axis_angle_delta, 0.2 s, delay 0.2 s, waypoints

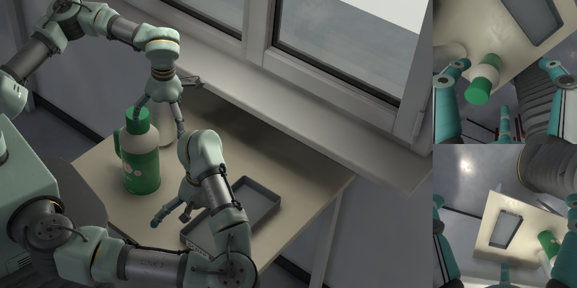R 378 -250 285, 3 2 -100, -7 100 2, 142, tips 0 -103 132, 90 52 133, -90 52 133. L 490 64 309, 0 0 -100, 0 -100 0, 128, tips 0 72 147, 62 -36 147, -62 -36 147. Base. Camera -228 -1083 1509, 44 57 -69, 80 -59 3

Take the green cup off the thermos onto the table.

right position: 4.6 8.8 -5.7; rotation: 0.39 -0.47 0.79 26.6; thumb: 0.0 0.5 0.4; index: -0.6 -0.4 0.4; middle: 0.6 -0.4 0.4
left position: 0.0 0.6 0.4; rotation: 0.02 0.04 -1.00 2.5; gripper: 10.2; thumb: 0.0 -1.0 0.0; index: -1.5 0.8 0.0; middle: 1.4 0.9 0.0
base: 0.0 0.0 0.0
